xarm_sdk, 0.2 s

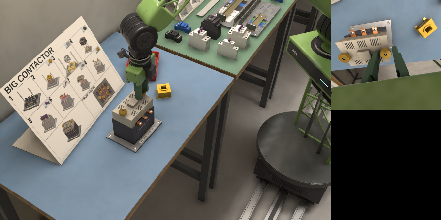R 900 96 127, -1 0 -100, -71 -71 1, 32. Base. Camera 1154 1017 1024, -24 -66 -71, -94 34 1
arm.set_servo_cartesian([899.7, 96.3, 127.3, 179.7, 0.1, -45.1])
arm.set_gripper_position(259)
base.move(0.0, 0.0, 0.0)

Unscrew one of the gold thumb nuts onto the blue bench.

arm.set_servo_cartesian([899.7, 96.3, 127.3, 179.9, -0.3, -66.1])
base.move(0.0, -0.1, 0.0)
